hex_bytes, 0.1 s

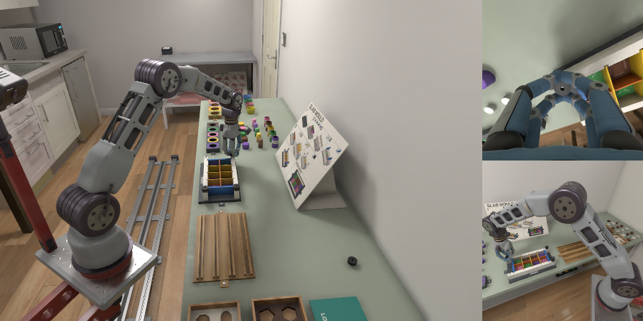R -46 645 1175, 0 100 0, -38 0 -92, 0, tips 19 -6 145, 18 2 144, -18 4 145, -18 -2 144. Base. Camera 708, -1 50 86, 100 1 0

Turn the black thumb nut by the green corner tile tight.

8048057FC7FD7FC567EB17FB7DF80A80082B80C80082E80B8007D1807800800800
